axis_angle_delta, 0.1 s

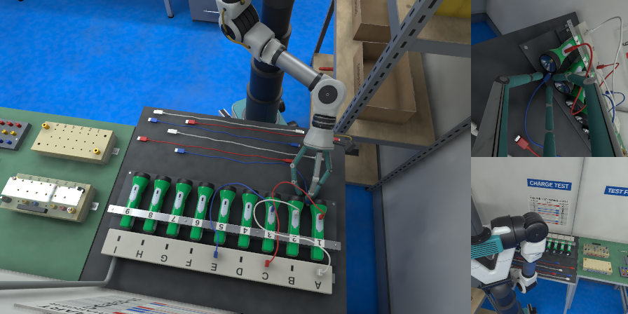R 537 -145 828, 62 -41 -67, -19 -91 37, 26, tips 0 -23 200, 13 7 199, -18 10 200. Base. Camera 668 -429 1594, -39 17 -91, 40 92 0

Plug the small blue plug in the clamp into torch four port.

position: -1.2 0.7 -0.3; rotation: -0.51 -0.86 0.06 9.0; gripper: 2.4; thumb: 0.0 0.4 0.0; index: 0.3 0.1 0.1; middle: 0.2 -0.1 0.0
base: 0.0 0.0 0.0
